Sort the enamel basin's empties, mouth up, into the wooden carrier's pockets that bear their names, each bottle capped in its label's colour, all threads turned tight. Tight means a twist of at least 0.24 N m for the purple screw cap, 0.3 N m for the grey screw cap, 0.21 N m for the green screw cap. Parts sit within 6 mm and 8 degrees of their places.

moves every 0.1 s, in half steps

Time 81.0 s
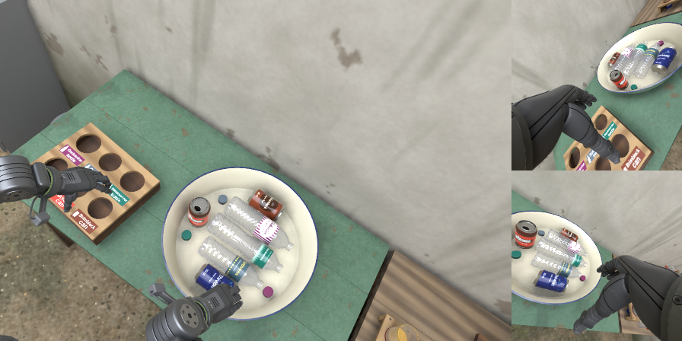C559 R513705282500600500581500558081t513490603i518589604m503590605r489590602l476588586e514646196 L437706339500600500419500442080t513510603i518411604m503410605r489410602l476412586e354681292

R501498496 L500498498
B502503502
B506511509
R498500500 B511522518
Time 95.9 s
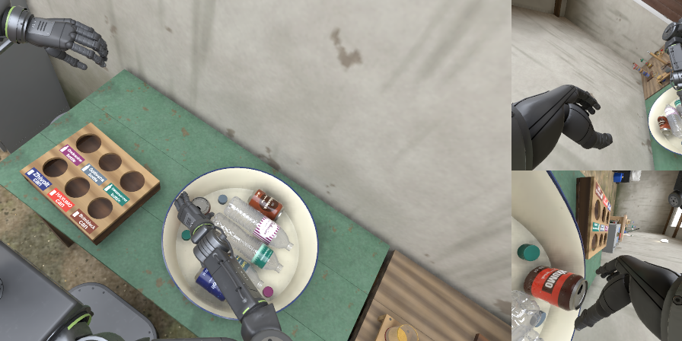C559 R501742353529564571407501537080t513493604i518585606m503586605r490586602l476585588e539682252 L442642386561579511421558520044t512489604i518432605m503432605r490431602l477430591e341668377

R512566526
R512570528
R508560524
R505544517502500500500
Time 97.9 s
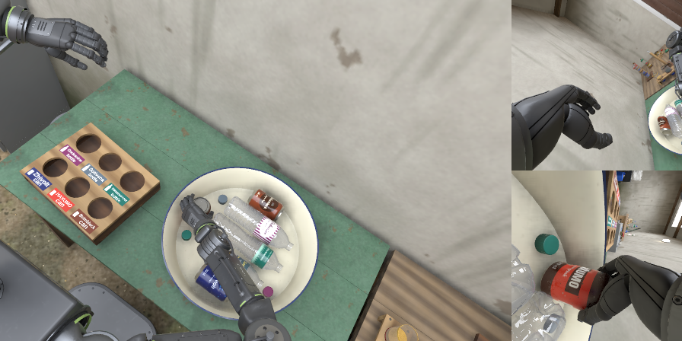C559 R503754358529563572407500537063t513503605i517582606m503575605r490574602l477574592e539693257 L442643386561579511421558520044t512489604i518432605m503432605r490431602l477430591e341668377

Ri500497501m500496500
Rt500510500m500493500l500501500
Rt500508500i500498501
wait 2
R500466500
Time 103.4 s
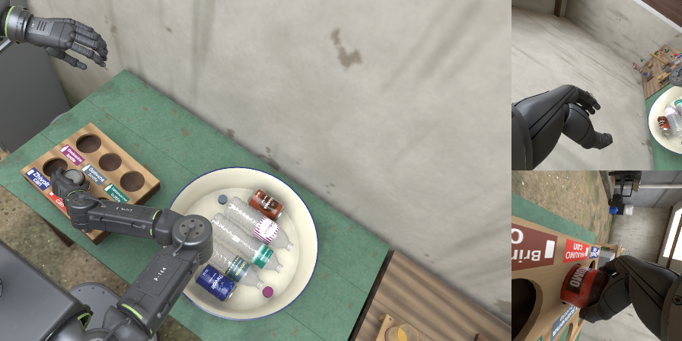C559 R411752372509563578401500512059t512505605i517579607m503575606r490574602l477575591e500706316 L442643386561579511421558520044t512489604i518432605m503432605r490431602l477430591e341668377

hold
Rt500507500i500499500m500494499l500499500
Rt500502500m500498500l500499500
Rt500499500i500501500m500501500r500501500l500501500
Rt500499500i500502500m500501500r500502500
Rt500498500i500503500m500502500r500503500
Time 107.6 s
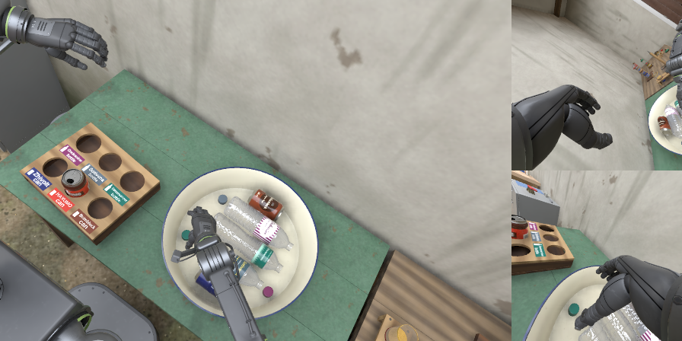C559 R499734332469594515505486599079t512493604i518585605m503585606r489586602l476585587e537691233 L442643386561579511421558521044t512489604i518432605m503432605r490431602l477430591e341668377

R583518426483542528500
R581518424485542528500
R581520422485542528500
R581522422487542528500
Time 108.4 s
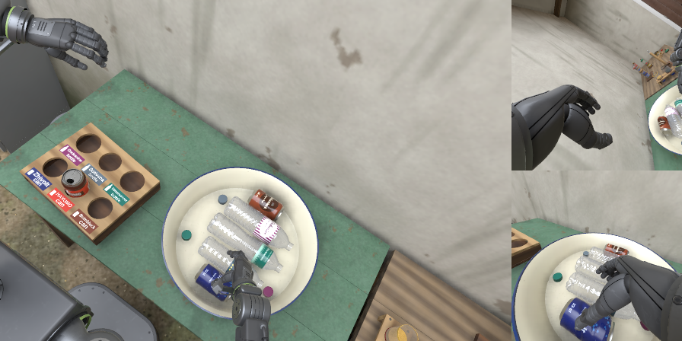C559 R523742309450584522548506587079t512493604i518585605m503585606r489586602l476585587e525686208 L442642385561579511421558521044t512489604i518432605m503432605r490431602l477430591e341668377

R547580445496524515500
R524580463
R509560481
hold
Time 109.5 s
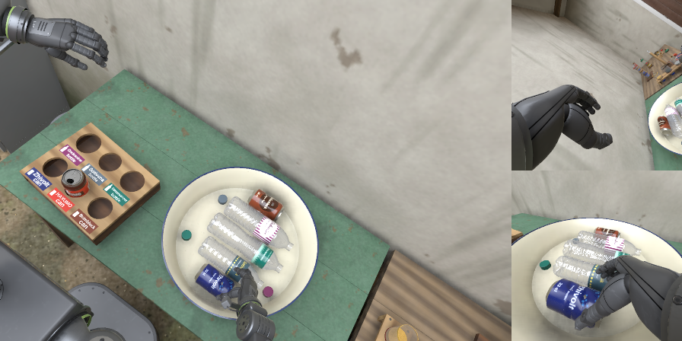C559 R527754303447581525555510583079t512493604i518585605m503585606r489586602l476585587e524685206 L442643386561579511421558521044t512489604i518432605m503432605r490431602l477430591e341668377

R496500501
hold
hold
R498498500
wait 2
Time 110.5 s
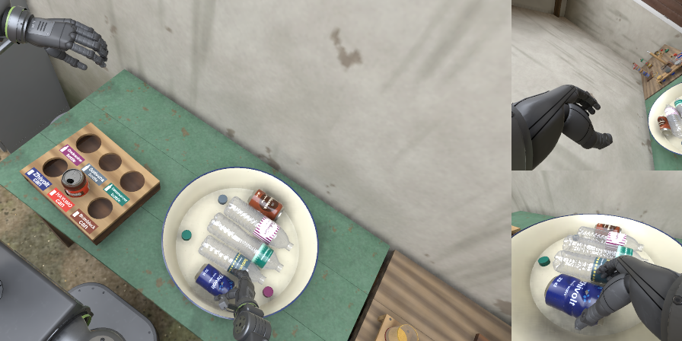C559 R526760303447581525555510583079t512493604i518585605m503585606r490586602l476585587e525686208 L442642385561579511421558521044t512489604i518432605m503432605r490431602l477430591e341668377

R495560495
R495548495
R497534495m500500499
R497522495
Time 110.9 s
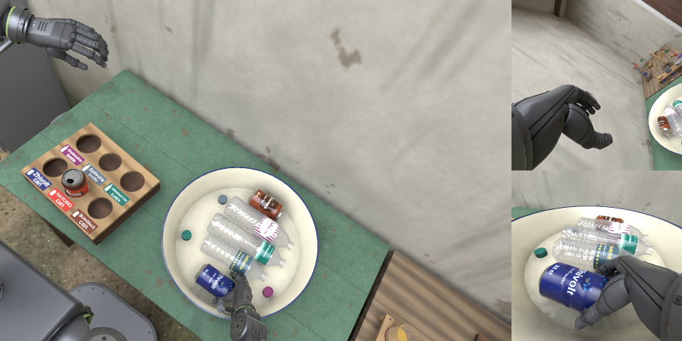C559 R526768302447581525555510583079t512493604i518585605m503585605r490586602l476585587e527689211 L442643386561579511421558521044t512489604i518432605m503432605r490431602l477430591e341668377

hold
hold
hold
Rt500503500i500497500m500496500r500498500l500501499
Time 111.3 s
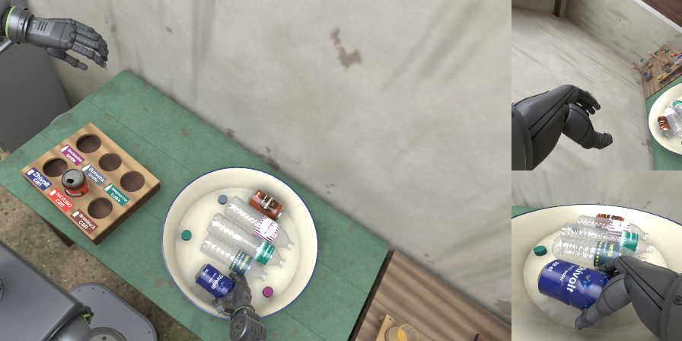C559 R525769302447581525555510583079t512494605i518585605m503585605r490586602l476585587e527689211 L442643386561579511421558521044t512489604i518432605m503432605r490431602l477430591e341668377

Rt500505500i500494500m500494500r500495500l500499500
Rm500494500
Rt500504500i500495500m500494501r500495500l500497502
Rt500504500i500495500m500495500r500495500l500493504
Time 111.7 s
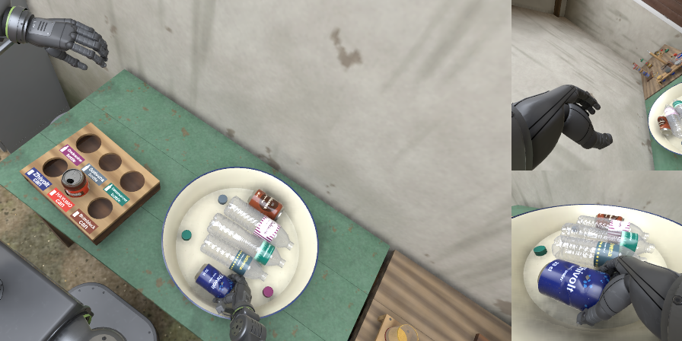C559 R525769302447581525555510583066t513500605i518578605m503577605r490580602l476583588e527689211 L442643386561579511421558520044t512489604i518432605m503432605r490431602l477430591e341668377

Rt500504500i500495500m500495500r500495500l501488504
Rt500504500i500495500m500495500r500495500l501499501
Rt500499500i500499500m500495500r500495500l500499500
Rm500495500r500495500l500495500
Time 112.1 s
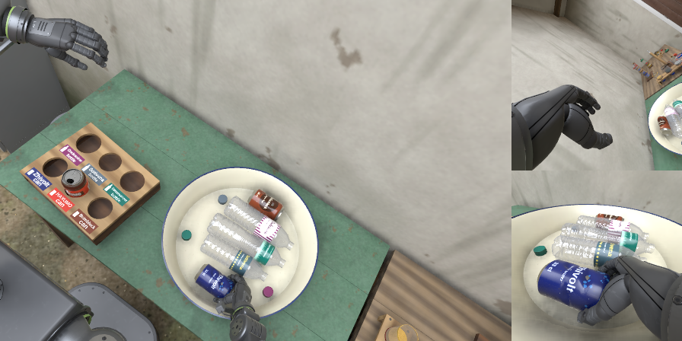C559 R525769302447581525555510583061t513500604i518575605m503572605r490573602l477577591e527689211 L442643386561579511421558521044t512489604i518432605m503432605r490431602l477430591e341668377

Rt500505500i500498500m500501500r500494500l500492501
Rt500512500i500495500m500501500
Rt500516500i500493500m500499500
Rt500513500m500496499
Ri500491500m500494499r500498500l500499500
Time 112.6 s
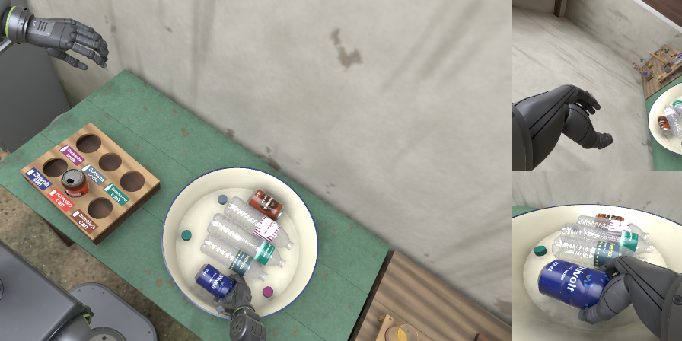C559 R525769302447581525555510583058t512503604i518575605m503573605r490570602l477570592e527689211 L442643386561579511421558521044t512489604i518432605m503432605r490431602l477430591e341668377

Rt501512500
Rm500496500
hold
hold
R498462500
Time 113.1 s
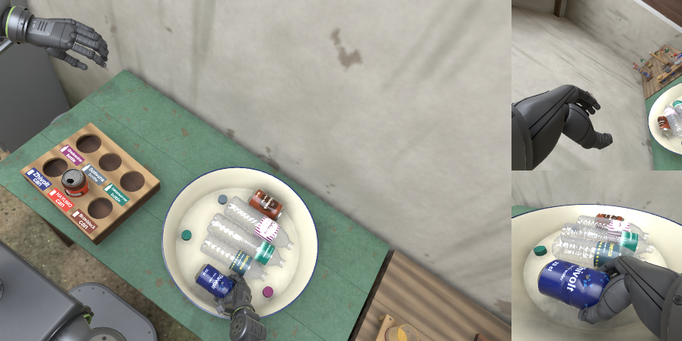C559 R525769302447581525555510583058t513503604i518574605m503572605r489569602l477569592e527689211 L442643386561579511421558521044t512489604i518432605m503432605r490431602l477430591e341668377

R498424502500498498500
R491388509501492494500e476478460
R479372519504484488500e479482466
R458384536509472481500e490494486
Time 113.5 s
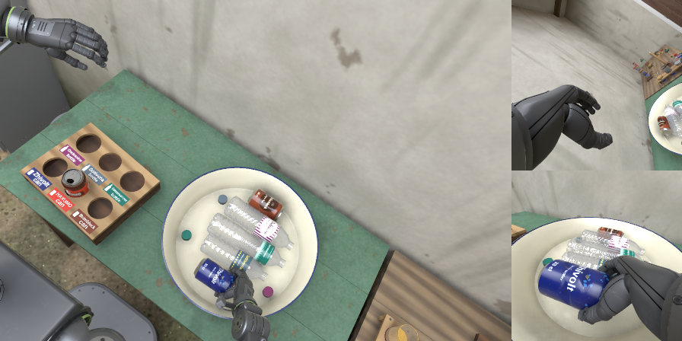C559 R524753304449583523552508585058t513503604i518574605m503572605r489569602l477569592e524686206 L442642385561579511421558521044t512489604i518432605m503432605r490431602l477430591e341668377

R441404553512464478500
R429428564514460474500
R424442569514458474500
R422450571517458472500
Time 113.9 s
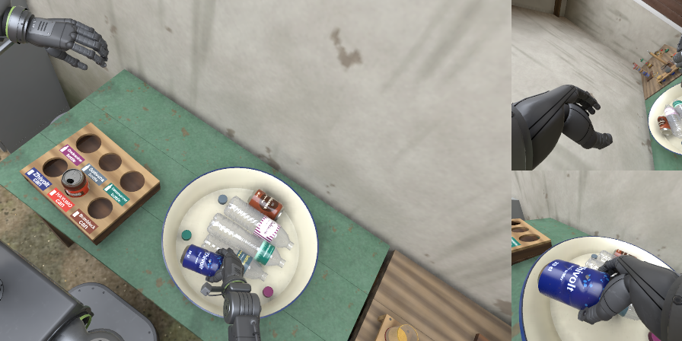C559 R515742313456588519534496594058t513503604i518574605m503572605r489569602l477569592e526687209 L442643386561579511421558520044t512489604i518432605m503432605r490431602l477430591e341668377

R422456571519456473500
R420458572519456473500
R417462574520458473500
R417462574520458473500e538512591
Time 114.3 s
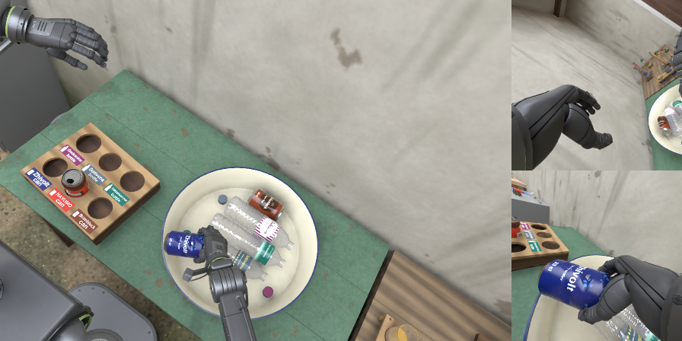C559 R503736325465592518510484598058t513503604i518574605m503572605r489569602l477569592e532690220 L442643386561579511421558520044t512489604i518432605m503432605r490431602l477430591e341668377

R415464574520460473500
R414464573522460473500
R412466571522460473500
R410468571525460472500
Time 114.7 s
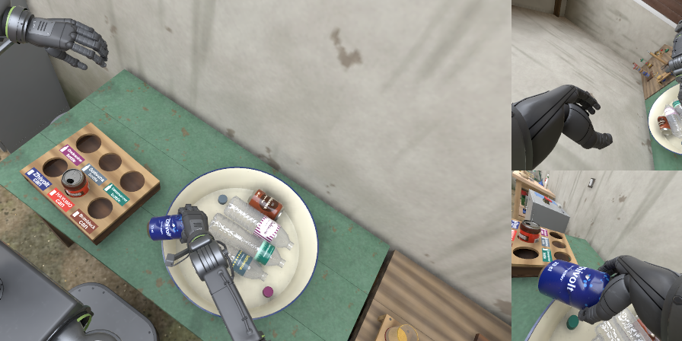C559 R491731336475594522486474596058t513503604i518574605m503572605r489569602l477569592e537691235 L442643386561579511421558520044t512489604i518432605m503432605r490431602l477430591e341668377

R408468569525460472500
R406468568527460472500t499513500i499492500r500498500
R405470566527462472500
R401472565527462472500
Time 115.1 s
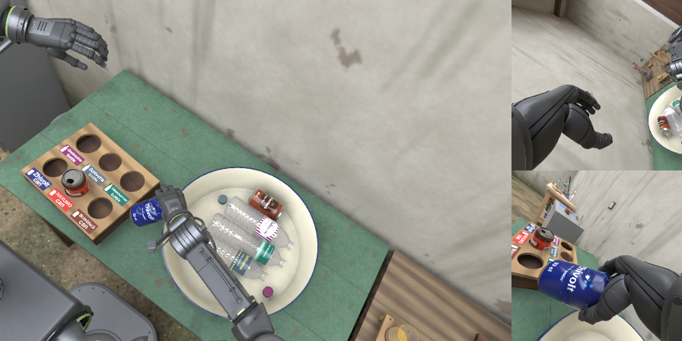C559 R477727347484594530462466586058t512503604i517574605m503572605r489569602l477569592e539693252 L442643386561579511421558520044t512489604i518432605m503432605r490431602l477430591e341668377

R397472563527462472500
R395474560527464472500e478498624
R394476558527464472500
R392478556529466470500
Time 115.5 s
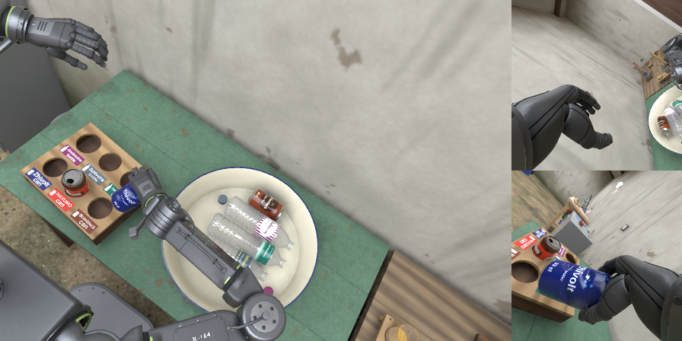C559 R462723358491591540441463572058t512503604i517574605m503572605r489569602l477569592e536693272 L442643386561579511421558520044t512489604i518432605m503432605r490431602l477430591e341668377

R390478554529466470500
R387480551529466470500
R385482549529466468500
R383484546529466468500
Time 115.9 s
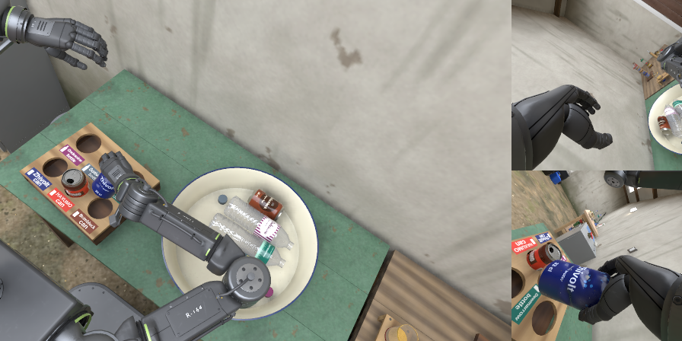C559 R445720366498586552424465555058t512503604i517574605m503572605r489569602l477569592e529692290 L442643386561579511421558520044t512489604i518432605m503432605r490431602l477430591e341668377

R382484544529468468500e425478606
R380486542530468466500
R380488542530470466500
R378490540530470466500
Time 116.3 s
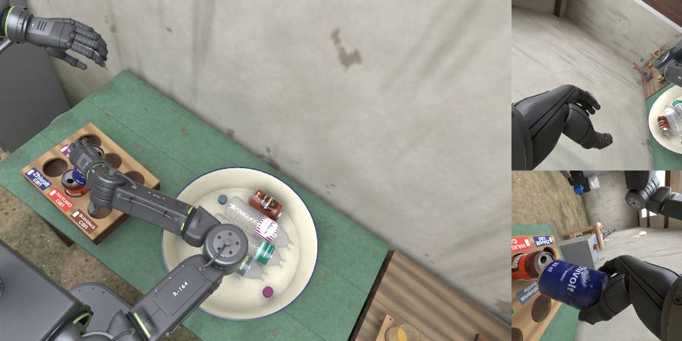C559 R427718374503577564411473536058t512503604i517574605m503572605r489569602l477569592e517689306 L442643386561579511421558520044t512489604i518432605m503432605r490431602l477430591e341668377

R378492540530472464500
R376496539530472464500
R374500541530474464500e386482569
R370510542528476466500e374506565
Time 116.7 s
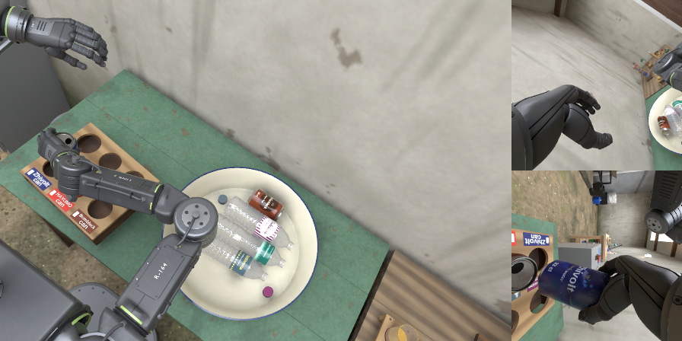C559 R408717381506566575403487520058t512503604i517574605m503572605r489569602l477569592e501685319 L442643386561579511421558520044t512489604i518432605m503432605r490431602l477430591e341668377

R370524544523480469500t501513500e372534555
R391556535518484478500e391578537
R423588524510490485500e417622515
R458602512e448634496
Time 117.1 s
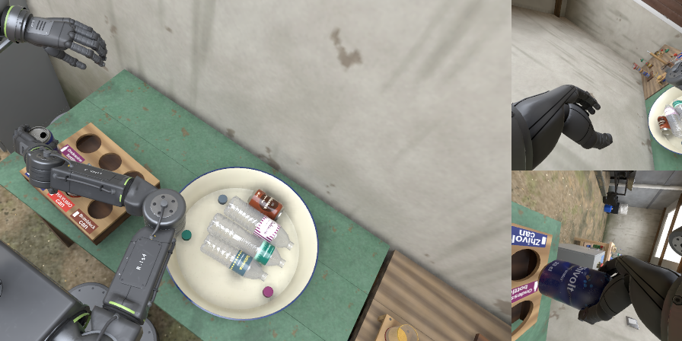C559 R392725388507558581401498511058t513503605i517574605m503572605r489569602l477569592e483693326 L441642386561579511421558520044t512489604i518432605m503432605r490431602l477430591e341668377

R483598503e470626483
R494570499e482588483
hold
hold
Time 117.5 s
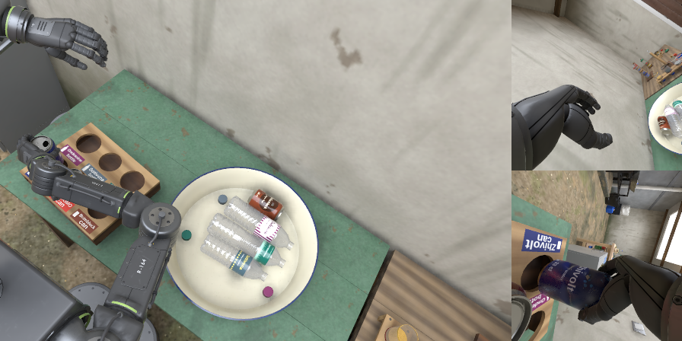C559 R391736388507557581401498510058t513503605i517574605m503572605r489569602l477569592e480708324 L442643386561579511421558520044t512489604i518432605m503432605r490431602l477430591e341668377

hold
hold
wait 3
R503498496
R505498495
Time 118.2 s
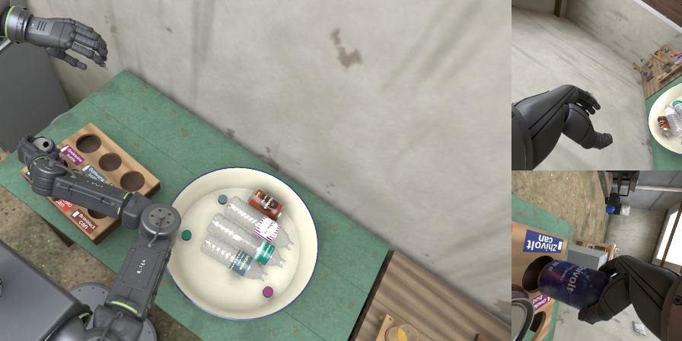C559 R391736388507558581401498510058t513503605i517574605m503572605r489569602l477569592e480709323 L442643386561579511421558520044t512489604i518432605m503432605r490431602l477430591e341668377

hold
hold
hold
hold
R500508500
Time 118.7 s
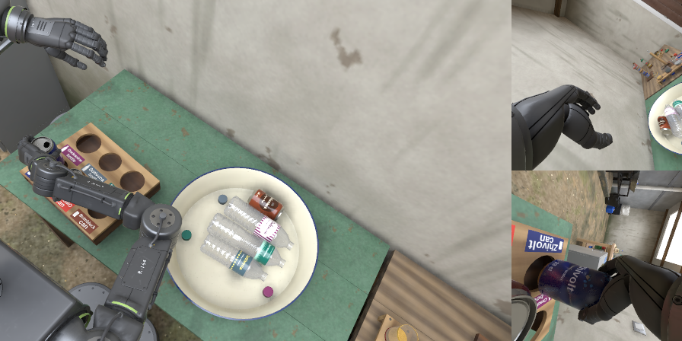C559 R391736388507558581401498510058t513503605i517574605m503572605r489569602l477569592e480709323 L442643386561579511421558520044t512489604i518432605m503432605r490431602l477430591e341668377

R500516502500500502500
R500530502e493532491
R500540500e492546485
R502552498e491556480
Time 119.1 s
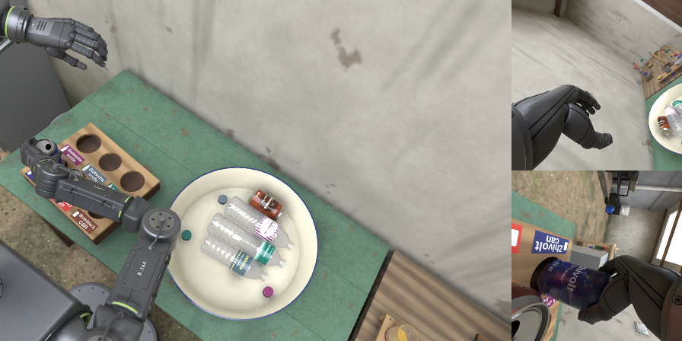C559 R391741388507558581401498510058t513503605i517574605m503572605r489569602l477569592e480713322 L442643386561579511421558520044t512489604i518432605m503432605r490431602l477430591e341668377

R501558496e488562476
R501556496e486562473
R501550496e486554475
R501538496
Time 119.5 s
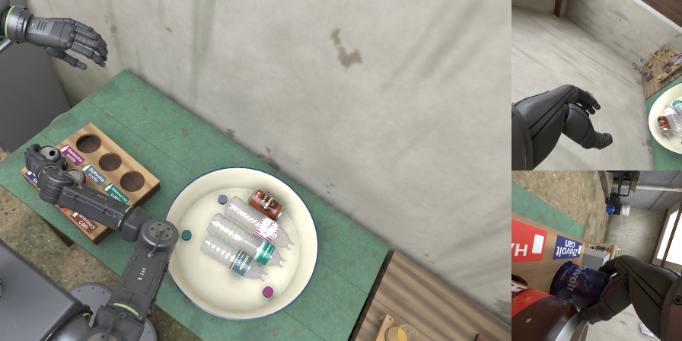C559 R391749388507558581401497510058t513503605i517574605m503572605r489569602l477569592e478722318 L442643386561579511421558520044t512489604i518432605m503432605r490431602l477430591e341668377

R501526496
hold
Rt499513500m501496499
R500500498
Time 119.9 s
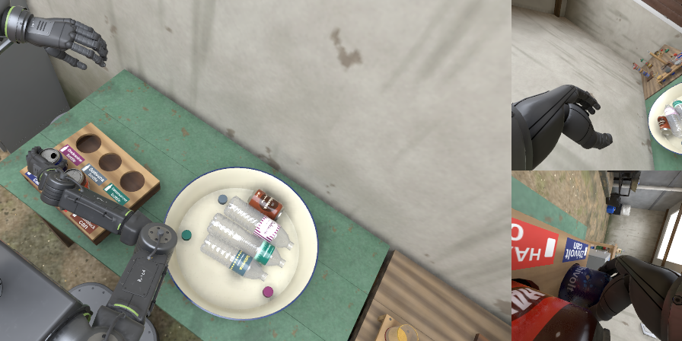C559 R391752388507558581401498510058t512503604i517574605m503572605r489569602l477569592e477725317 L442643386561579511421558520044t512489604i518432605m503432605r490431602l477430591e341668377

hold
hold
Rt500507500i500496500m500498500r500499500
Rt501500500i499500500m499500500r500499500
Rt500499500i500501500m500501500r500501500l500501500
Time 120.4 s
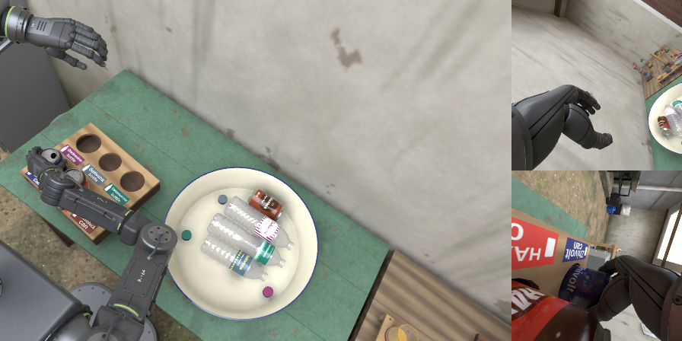C559 R391752388507558581401498510059t512502604i517575605m503573605r489569602l477569592e477725317 L442643386561579511421558520044t512489604i518432605m503432605r490431602l477430591e341668377

Rt500499500i500502500m500502500r500502500l500502500
Rt500498500i500502500m501503500r500503500l500503500
Rt500498500i500503500m500503500r500504500l500503500
Rt500494500i500507500m500509500r500512500l500508498
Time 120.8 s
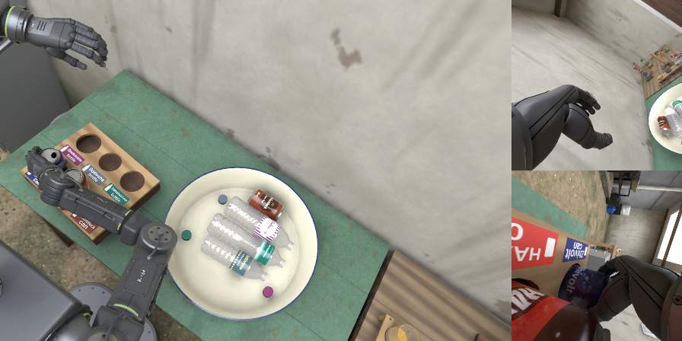C559 R391752388507558581401498510065t512499604i517577605m504576605r489572602l477573592e477725317 L442643386561579511421558520044t512489604i518432605m503432605r490431602l477430591e341668377

Rt500496500r500512500l500509497
hold
hold
R500482488
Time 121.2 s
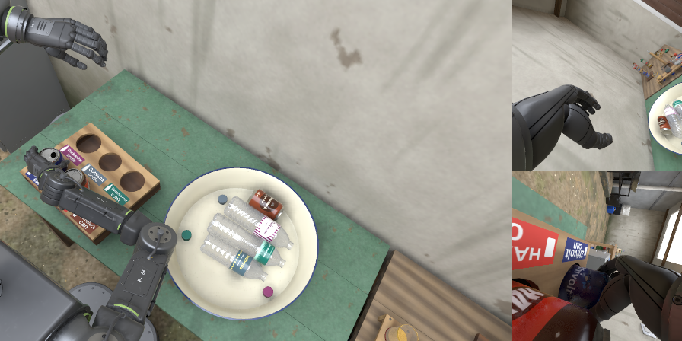C559 R391752388507558581401498510076t512495604i517584605m503583605r489583602l477581589e477725317 L442643386561579511421558520044t512489604i518432605m503432605r490431602l477430591e341668377

R499454469
R509426453t500498500i500502500m500502500r500502500l500502500
R531412444500500502500
R566418444496502510500
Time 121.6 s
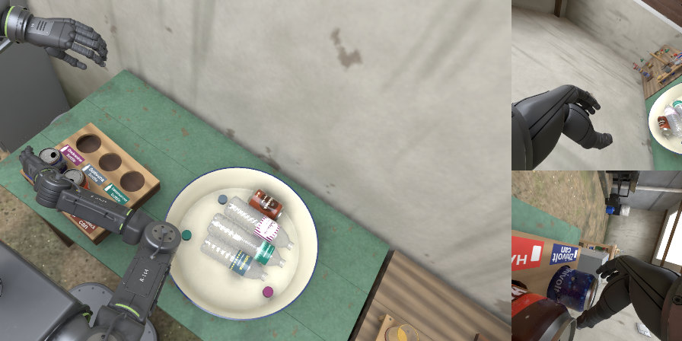C559 R392744383507558581401497510079t512494604i517585605m503585605r489585602l476583588e480723317 L442643386561578511421558520044t512489604i518432605m503432605r490431602l477430591e341668377

R599436447495504517500l500502499
R625456451492508527500
R641470455488512535500
R649480457486514538500
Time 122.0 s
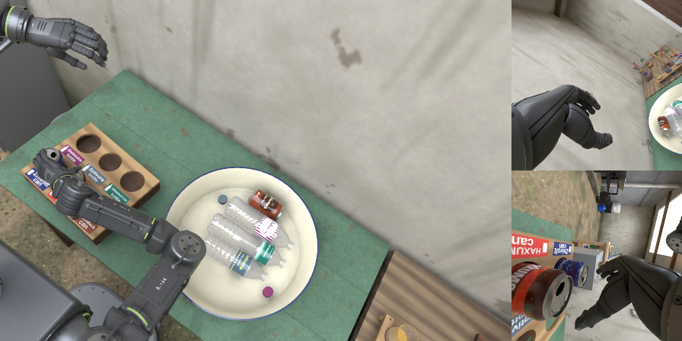C559 R408735376502561579402486513080t512493604i517586605m503585605r489585602l476585587e497723310 L442643386561578511421558520044t512489604i518432605m503432605r490431602l477430591e341668377

R651484457483516542500
R651486457481518542500 L511502496
R651488457481522542500 L529506496
R651490455480524539500 L555526497495498503500
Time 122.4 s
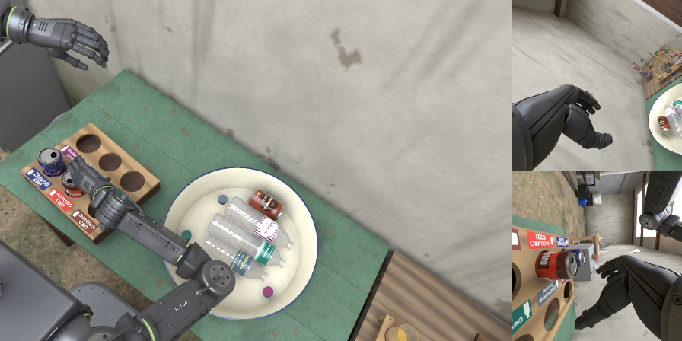C559 R430733369495568573408468524080t512493604i517586605m503585605r489585602l476585587e515725293 L443643386561578511421558520044t512489604i518432605m503432605r490431602l477430591e342668377

R649492453478526539500 L580554496491498509500
R648494448476528537500 L596582495485496516500e559498523
R646496446476530537500 L604600494482496522500e565494522
R643498444474532534500 L606608496480494523500
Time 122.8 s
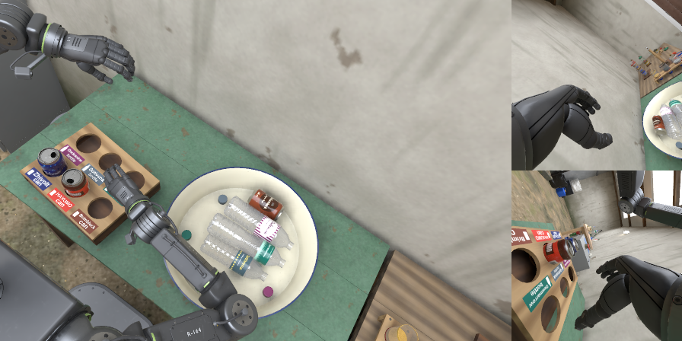C559 R452733362490574566421454540080t512493604i517586605m503585605r489585602l476585587e527722273 L456653386556583507417554516044t512489604i518432605m503432605r490431602l477430591e350668381

R639500441475534532500 L606610496482492525500
R633500438475534530500 L604612494482490525500
R627502439475536528500 L602614494484490526500
R621504436475538528500 L601616492486488526500
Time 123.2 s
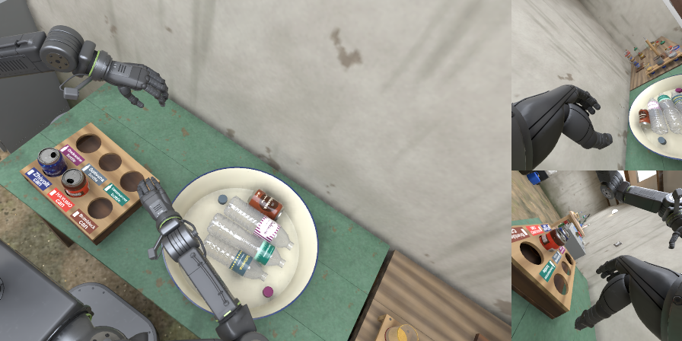C559 R472733352488581558438449559080t512493604i517586605m503585605r489585602l476585587e534714252 L471670385544590500410543507044t512489604i518432605m503432605r490431602l477430591e362667384

R617506437476540527500 L601618490488488524500e600504510
R611506437476540525500 L597620487490486525500e600506506
R605508436478542521500 L595620487492486525500e603506500
R601508437479544519500 L593622486492484523500e606512496
